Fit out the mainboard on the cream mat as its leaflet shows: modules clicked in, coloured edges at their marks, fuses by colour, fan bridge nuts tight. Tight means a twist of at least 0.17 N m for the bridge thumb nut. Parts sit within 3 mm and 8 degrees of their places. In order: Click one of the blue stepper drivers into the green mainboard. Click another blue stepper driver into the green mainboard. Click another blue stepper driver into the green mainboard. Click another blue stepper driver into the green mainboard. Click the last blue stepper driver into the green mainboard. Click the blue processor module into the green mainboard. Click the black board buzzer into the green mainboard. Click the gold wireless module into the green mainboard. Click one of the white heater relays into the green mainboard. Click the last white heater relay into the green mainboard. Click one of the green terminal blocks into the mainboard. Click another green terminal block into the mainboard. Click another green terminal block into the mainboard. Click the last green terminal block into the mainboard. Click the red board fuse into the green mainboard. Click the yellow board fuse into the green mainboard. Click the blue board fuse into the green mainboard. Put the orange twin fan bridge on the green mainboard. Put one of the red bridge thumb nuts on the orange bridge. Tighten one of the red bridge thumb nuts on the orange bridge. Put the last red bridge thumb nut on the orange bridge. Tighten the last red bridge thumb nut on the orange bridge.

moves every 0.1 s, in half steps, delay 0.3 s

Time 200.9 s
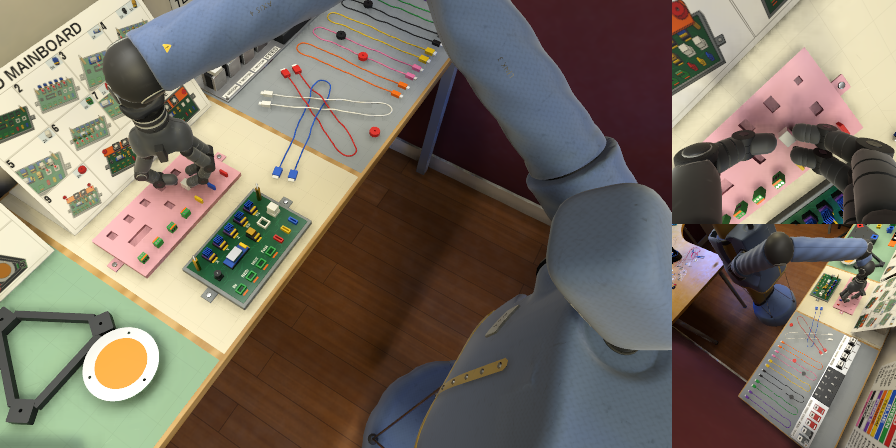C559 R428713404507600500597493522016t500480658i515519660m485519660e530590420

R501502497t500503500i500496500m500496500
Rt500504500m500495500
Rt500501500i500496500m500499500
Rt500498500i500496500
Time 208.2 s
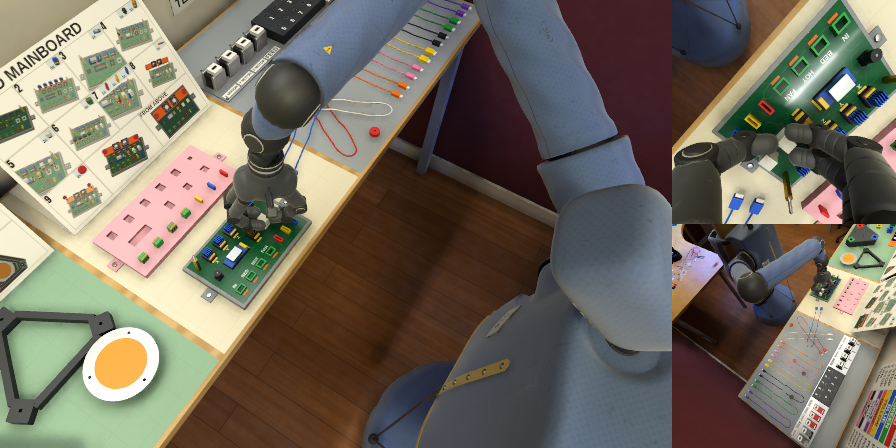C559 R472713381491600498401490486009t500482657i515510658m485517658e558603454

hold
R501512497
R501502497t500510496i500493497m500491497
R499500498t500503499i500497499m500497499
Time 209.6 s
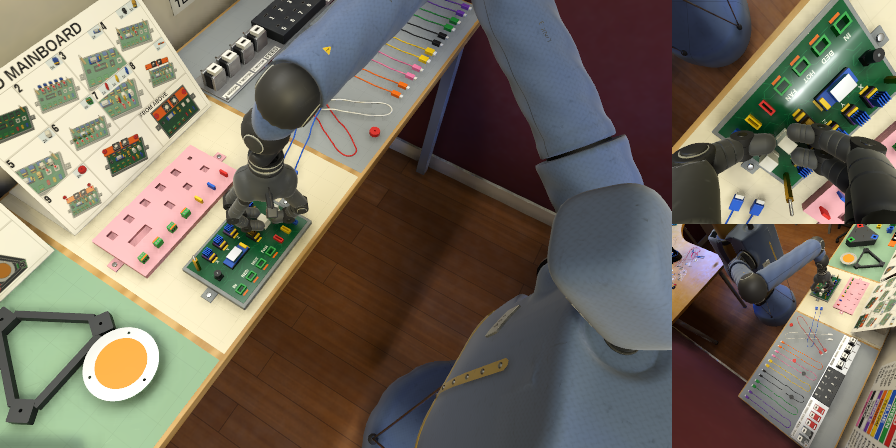C559 R472713381491600497401491486014t500479657i515512658m485520658e558603454

R501470497t500499501i500506501m500498501
R501480497
Rt500499501i500505501m500499501
Rt500499501i500503501m500500501
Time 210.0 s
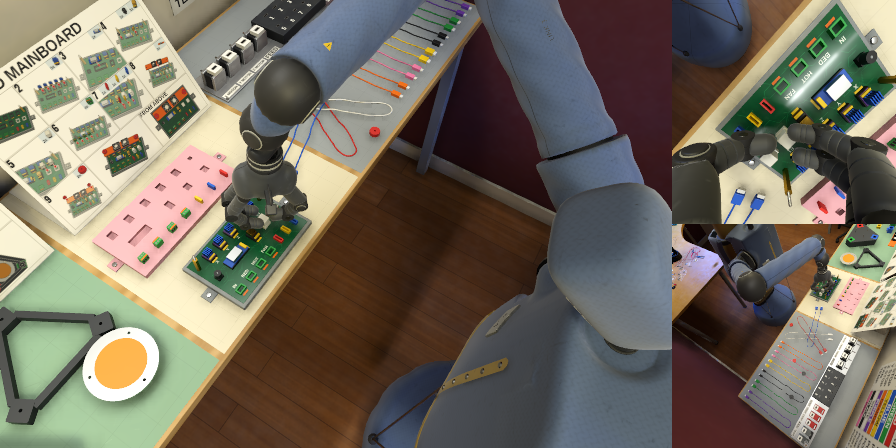C559 R472710381491600497401491486014t500480657i515513658m485521658e559601453

hold
hold
R498496497502492499500
R495494496502480496500
R489496493503468493500
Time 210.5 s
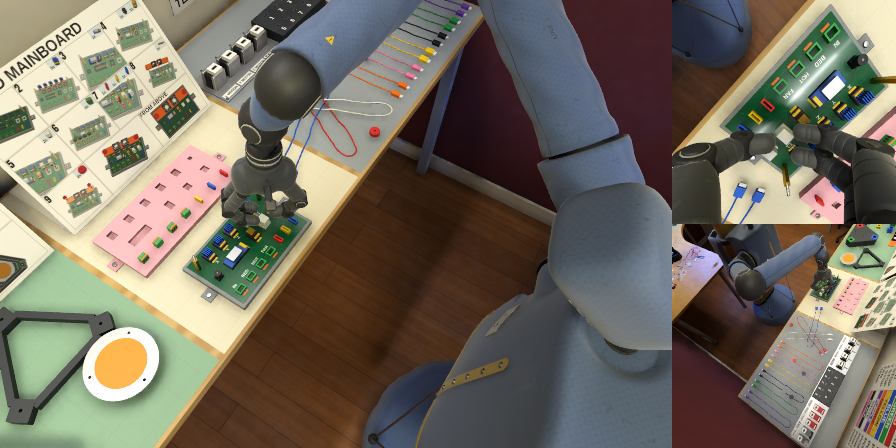C559 R472708381491600497401491486018t500479658i515519660m485520660e560599453

R486498492505458492500e475488475
R485502491506452491500e471474461
R486502492505454492500e480454449
R490504492503462493500e484460456
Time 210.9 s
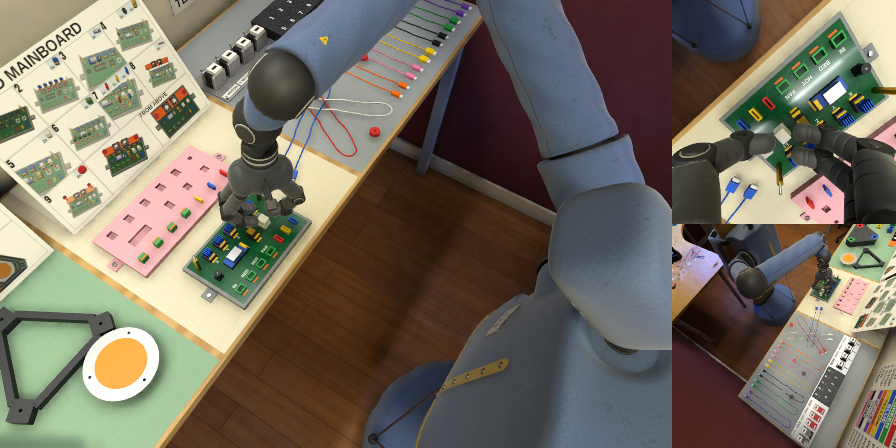C559 R470707380494600497404494473018t500479658i515520660m485520660e558599451

R494502494502474496500
R496504498501486497500
R499504498
R501504497
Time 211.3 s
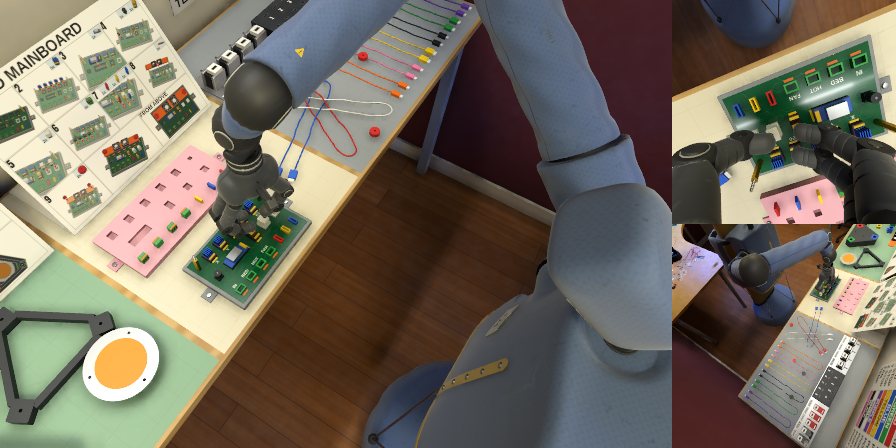C559 R468708379500600499417500444018t500479658i515520660m485520660e553590441

R502504496
R503506498
R503508501
R502510499
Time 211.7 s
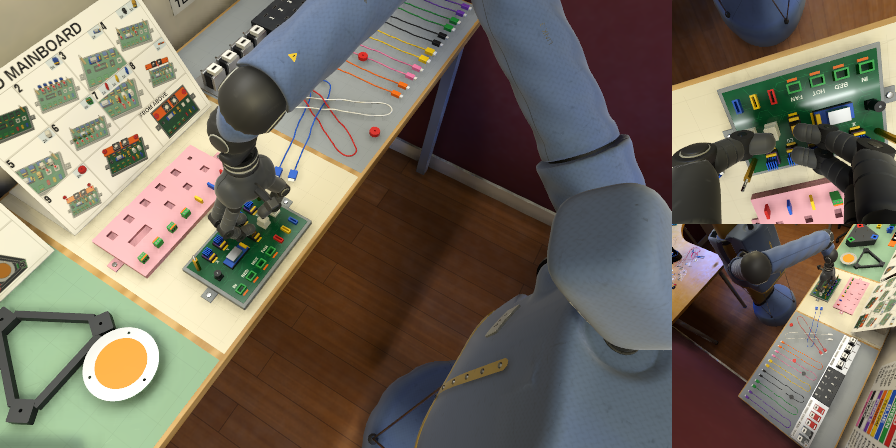C559 R467710379502600500421501438018t500479658i515520660m485520660e552590440

R502512499t500499502
R502516499t500498503
R502518499t500498504
R501516497t500497505
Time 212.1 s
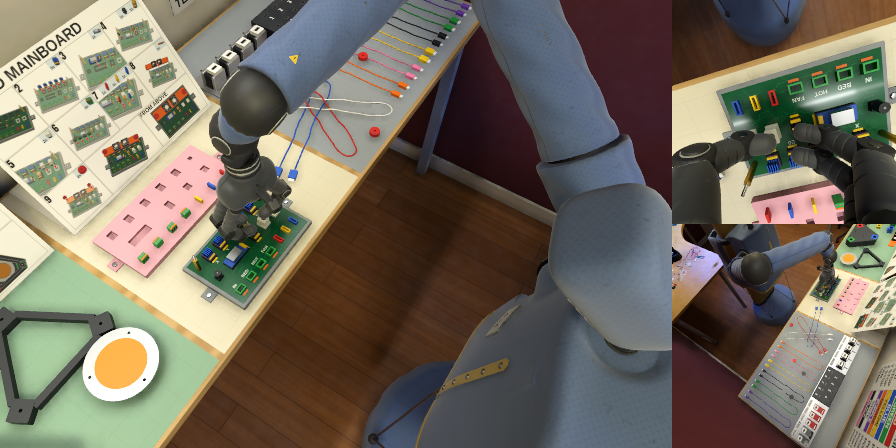C559 R468711379502600500421501439017t500480656i515520660m485520660e551591441

Rt500496506
Rt500496507
Rt500495507
Rt500495508
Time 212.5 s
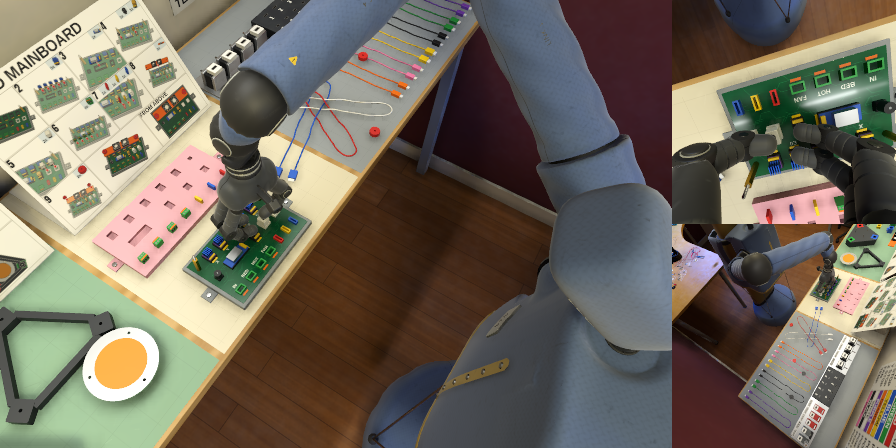C559 R468712380502600500421502439016t500481655i515520660m485520660e551592441

R502506496t500494508
R500494496t500494509
R497480495499496503500t500493508
R490466492499490503500t500494506e508482490
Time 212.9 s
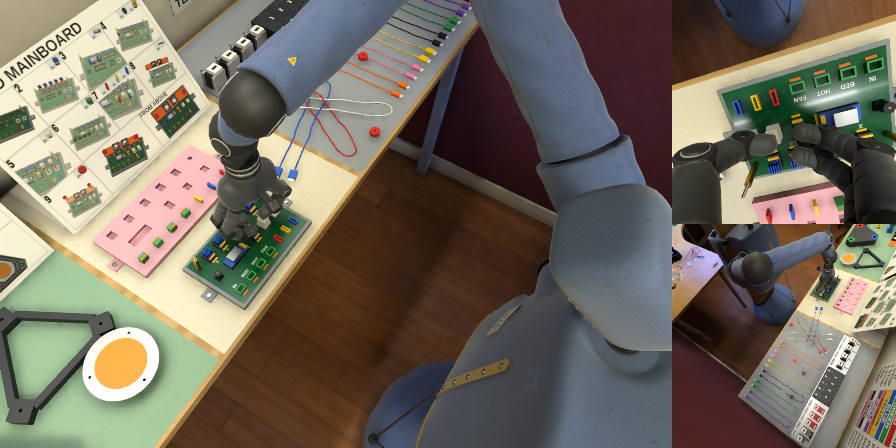C559 R468711380502600500421502439016t500481656i515520660m485520660e551592441

R470462486498476501500t500497501e494478475
R448466478498458501500t500504496i500499500m500499500e474480462
R425476471498442501500t500505495e455486450
R412480465498432501500t500506496i500498500m500498500e445486438
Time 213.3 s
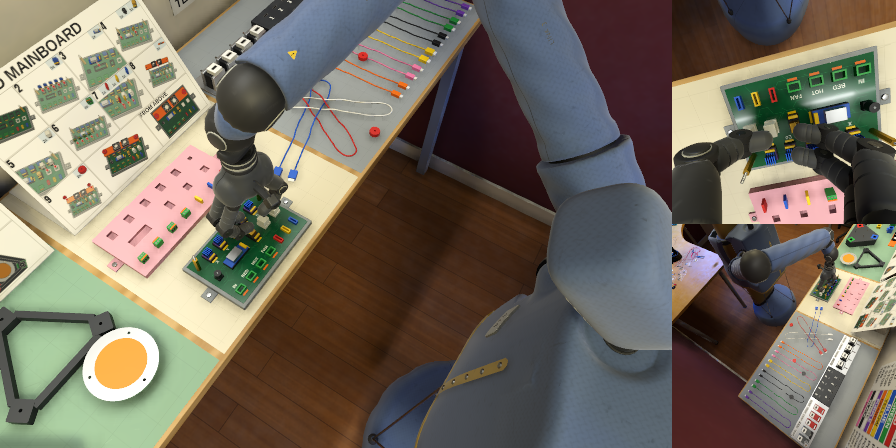C559 R466706379501600500425501434023t500475665i515520660m485520660e552589439

R406488462498426501500t500504496i500499499m500498499e437490429
R404494463498424501500t500502499i500498500m500498500e435492425
R404500463498424501500t500502498i500498499m500498499e434498421
R404506463498426501500t500499500i500501500m500500501e435502418
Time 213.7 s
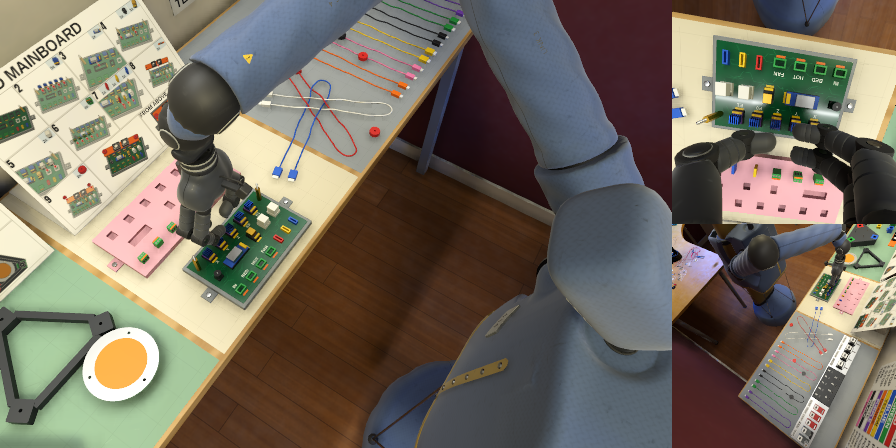C559 R449702373502600499460499408016t500480659i515518660m485518660e544585428

R407514464499428503500t500500501i500500501e434508416
R413518467499432503500i500500501e439512420
R429526473499444503500e445518435
R447530479499458503500
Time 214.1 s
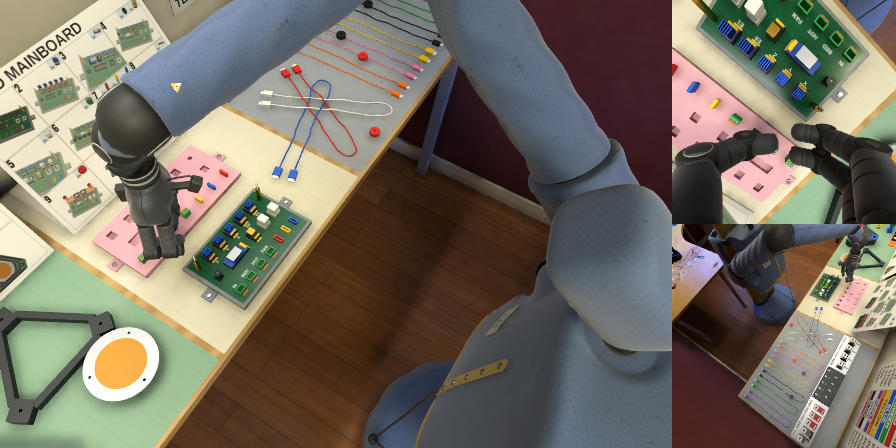C559 R429703366503600498514497401013t500482658i515518659m485517660e530584411

R471528487499474503500
R489524493
R499512498501498502500
hold
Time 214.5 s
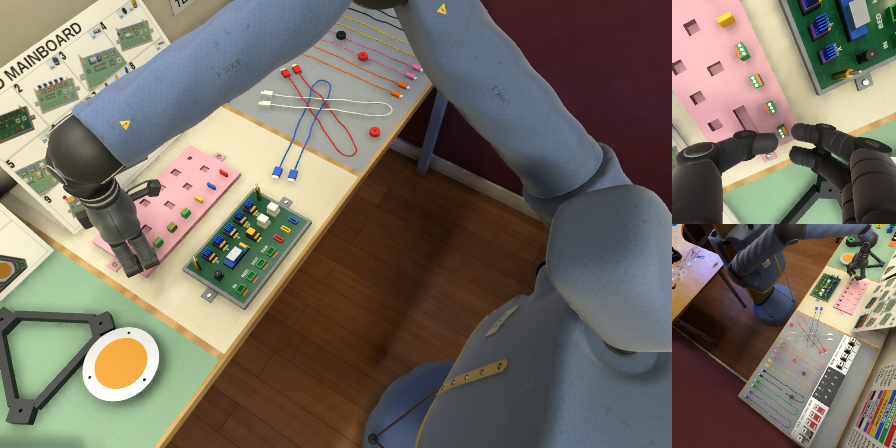C559 R415708361503600498550497413013t500482659i515517660m485518661e518586396

R501498497500500500500
R501498497
hold
hold
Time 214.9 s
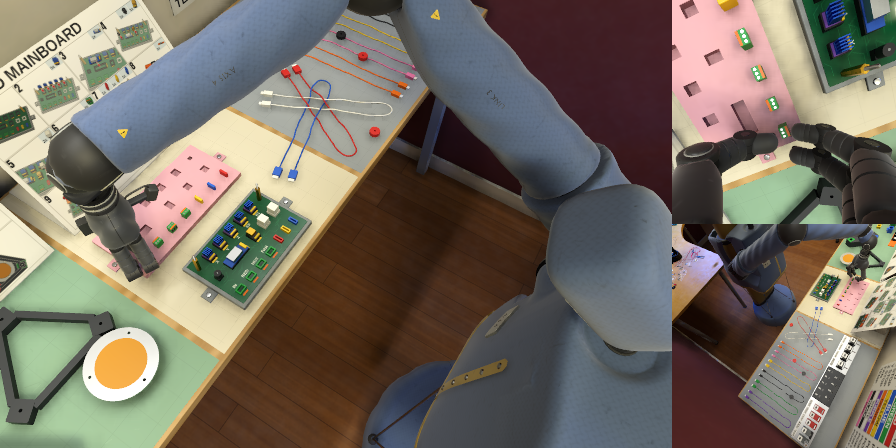C559 R414711360502600498552497415013t500482659i515517660m485518661e516588395

hold
R499504498
R499512498500502500500
R499516498
R502516499
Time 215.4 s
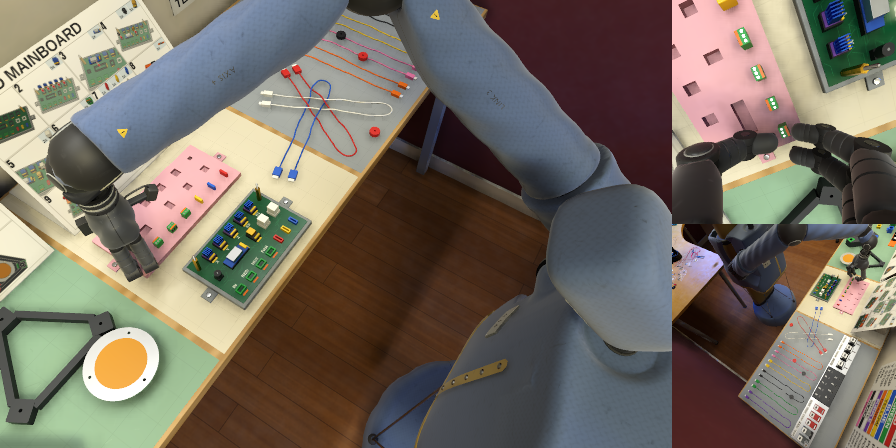C559 R414711360502600498552497415013t500482659i515517660m485518661e516588395

R502512499501502502500
R501508497
R501504497
hold
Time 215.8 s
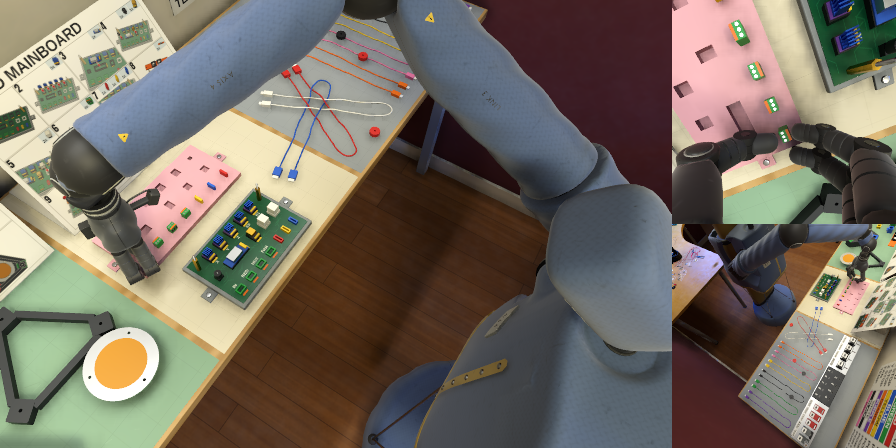C559 R414715360503600498551497414013t500482659i515517660m485518661e515590396

hold
Rt500504500i500496500m500495500
Rt500505500i500495500m500494500
Rt500505500i500495500
Rt500504500i500495500m500494500
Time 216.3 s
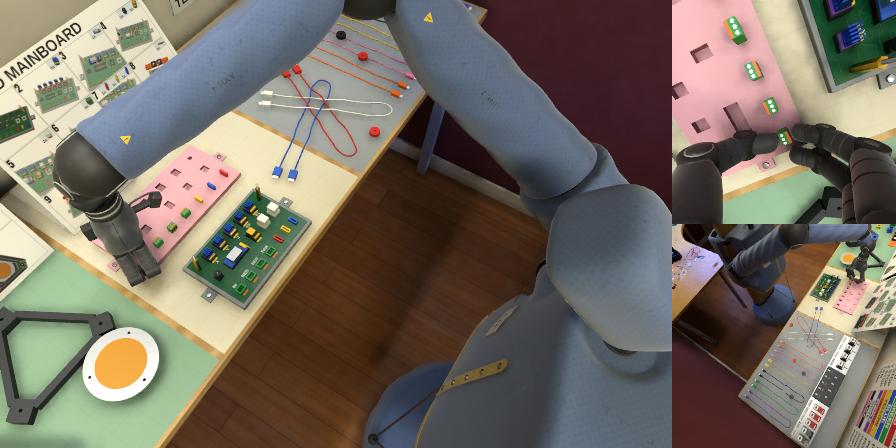C559 R414716360502600498551497414013t500482659i515517660m485518661e515591397

Rt500499499i500500499m500494499
Rt500501498i500498498m500499499
Rt500504497i500496497m500499498
Rt500506497i500495498m500498498
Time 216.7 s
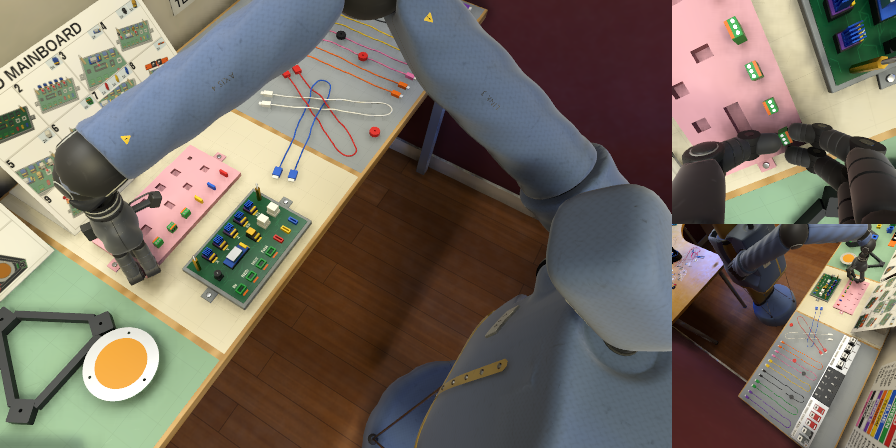C559 R414716360502600498551497414004t500486660i515514661m485511661e515591397

Rm500498498
Rt500506497i500493498m500498499
R501496497i500493497
R501486497m500499500
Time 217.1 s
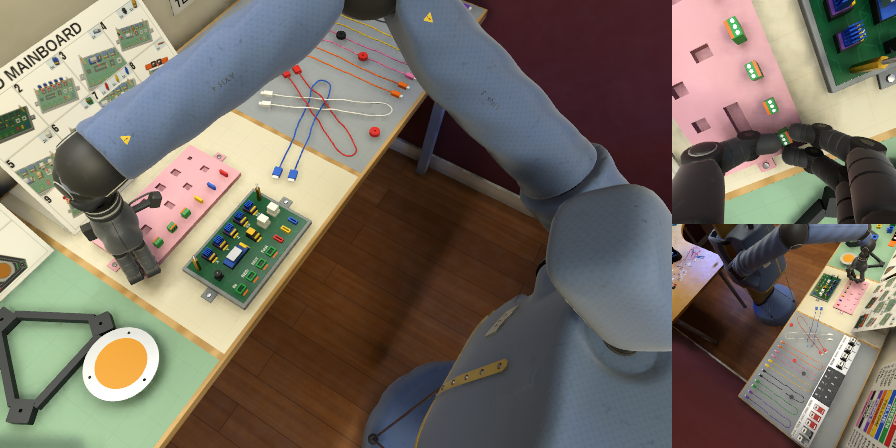C559 R414716360502600498551497414003t500486659i515514660m485508659e515591397

R503470498i500492497m500499500
R512446497
R526426493e533460496
R552420489e549450507
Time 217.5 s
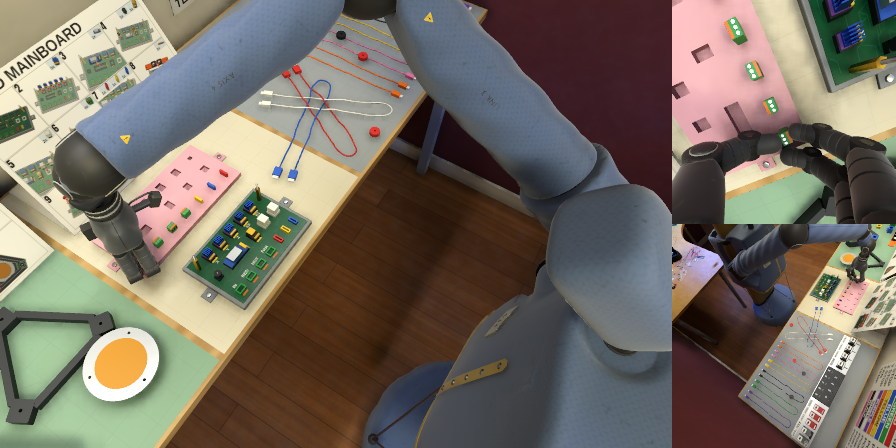C559 R414715360502600498551497414001t500486659i515514661m485506658e515590397

R578428485499498498500e562448520
R597446482e567456536
R608466480e565466544
R612486479e561476549
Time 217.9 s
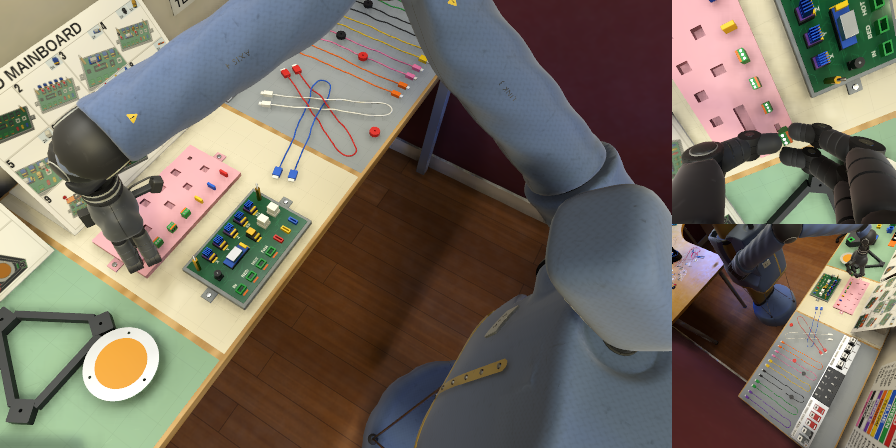C559 R420702359501600498551498414001t500486659i515514661m485506658e523582397

R611502478499498498500e555486550
R608524477e543498551
R602542481e529508550
R579558483e508522542
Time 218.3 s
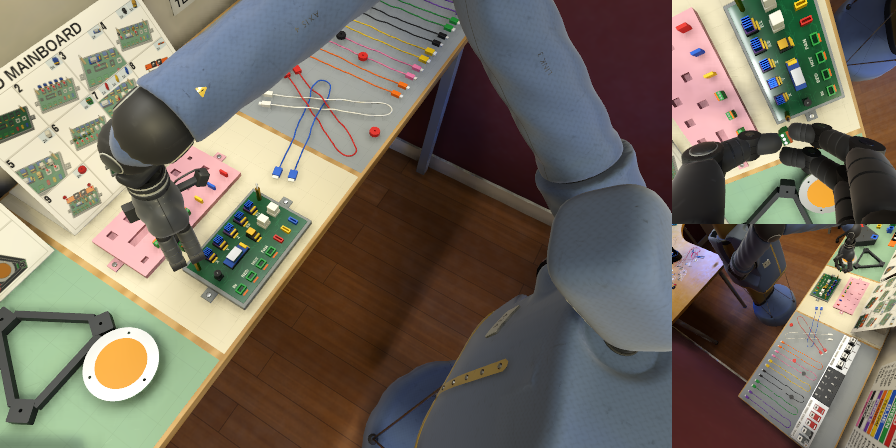C559 R441694356501600498551497414001t500486659i515514661m485506658e538573406

R554566488e491530534
R528556492e482530521
R510536496e484520512
R502516499
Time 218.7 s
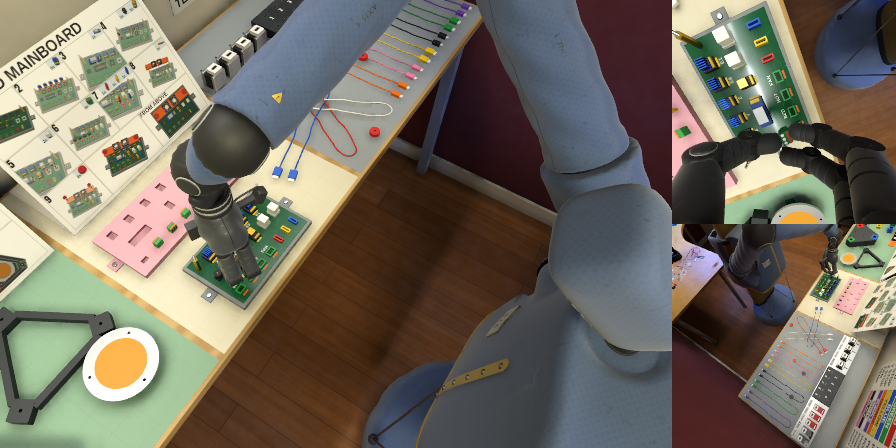C559 R462701352501600498552497415001t500486659i515514661m485506658e545573416

hold
hold
R501498497
hold
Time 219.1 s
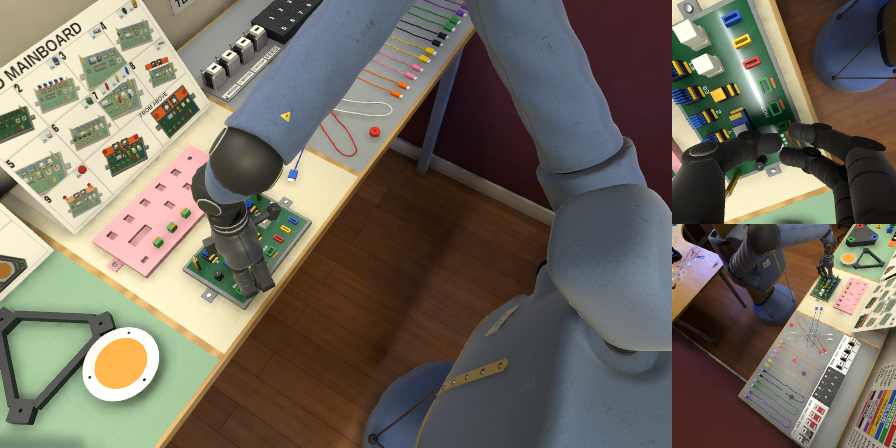C559 R465711351502600497552496415001t500486659i515514661m485506658e542577418

R501500497503502505500
R502502499504506510500
R502504499t500506497i500492496m500499500
R502504499
R501504497501492502500
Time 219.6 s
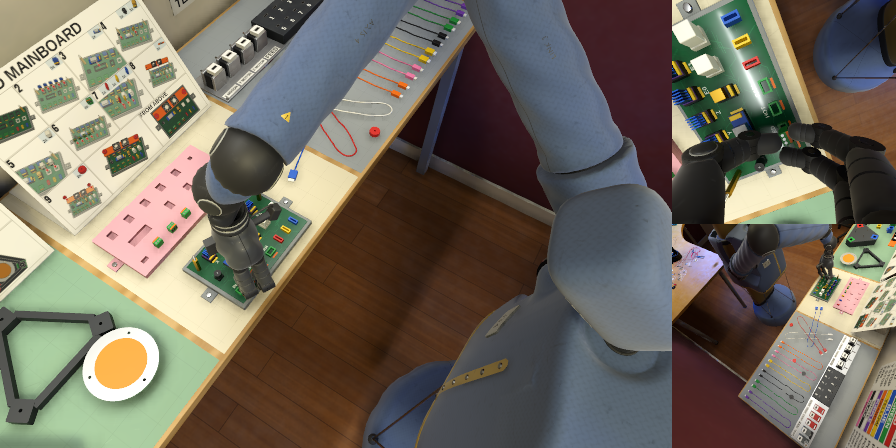C559 R465711351501600498551497414001t500486659i515514661m485506658e543577418

R500504496501488502500
R501502497500498500500
R501502497500510500500
R499504498500516500500
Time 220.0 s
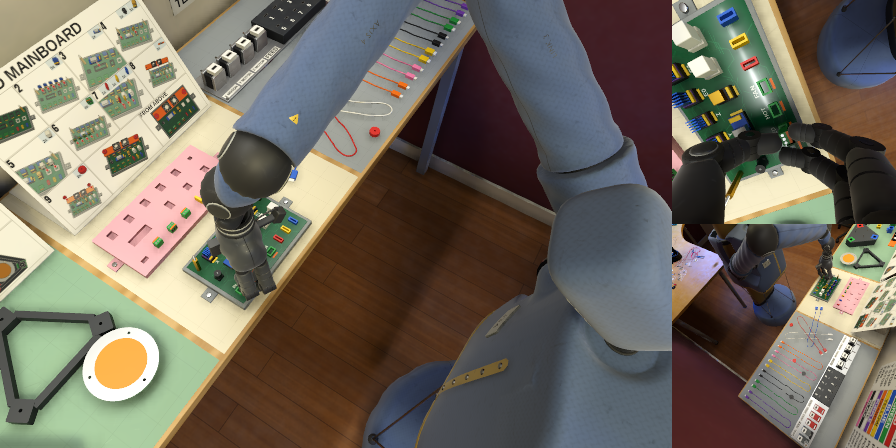C559 R465712351498600499551500414001t500486659i515514661m485505658e543577419

R499502498500516500500
R501502497500504500500
R501502497502492499500e499498494
R501502497502490499500e499496494
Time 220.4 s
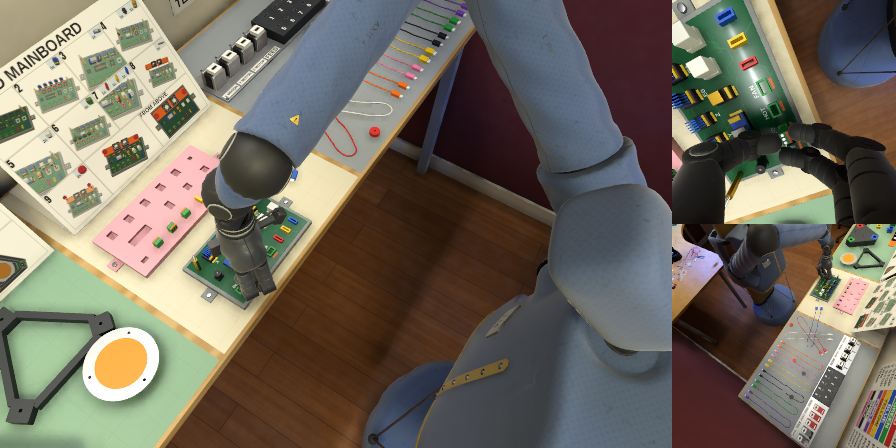C559 R465712351498600499548500412001t500486659i515514661m485505658e543578419

hold
R501502497
hold
Rt500508496i500490495m500499499
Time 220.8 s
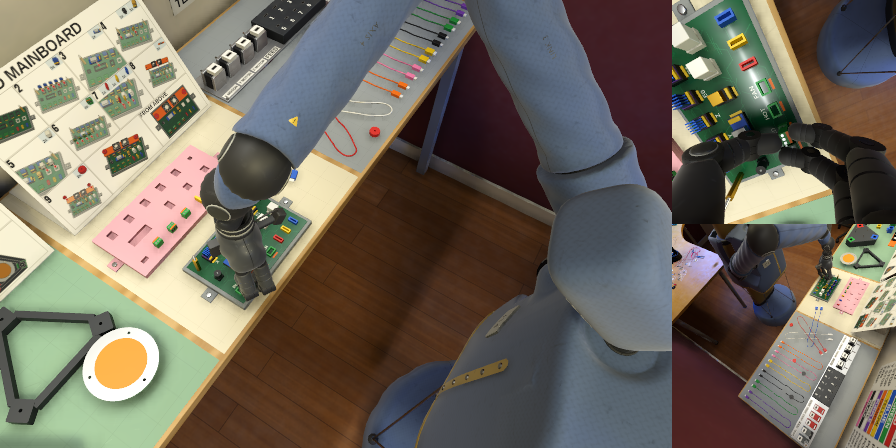C559 R465712351498600499549500413000t500486659i515514661m485505658e543577418

R501504497500498500500t500513493i500486493m500495497
Rt500515491i500484491m500493496
R501508497501498502500
R501512497502498503500t500515491i500483491
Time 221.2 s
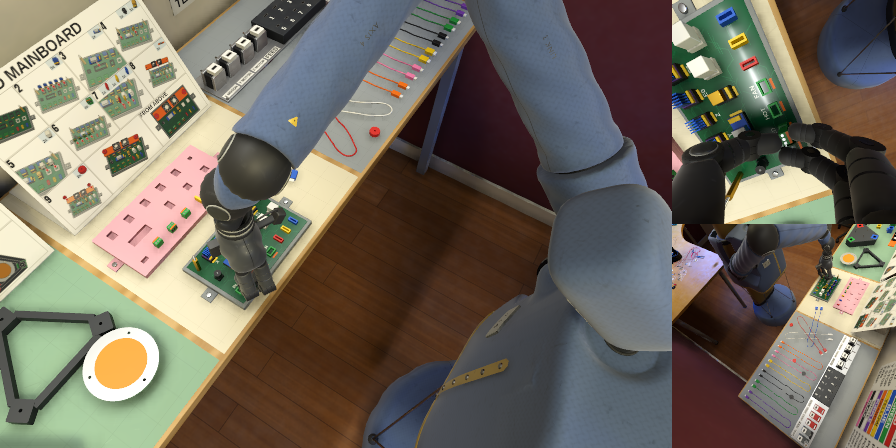C559 R465712351498600499550500413000t500486659i515514661m485505658e543577418

R500514496503498505500
R500516496503500505500
R501512497503500505500i500483491m500496498
R501516497
